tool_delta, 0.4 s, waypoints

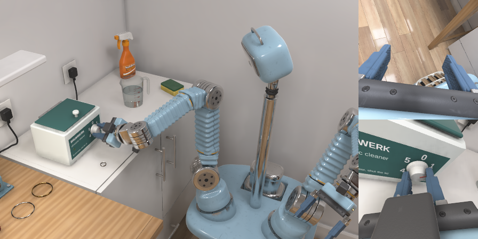R -288 854 1222, -73 34 59, 36 -55 76, 29. L 383 892 807, -65 68 -35, -56 -11 82, 94. Camera 921, 0 55 84, 100 0 0

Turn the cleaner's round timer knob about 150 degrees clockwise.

R499499500521500548494 L500500500500500500500
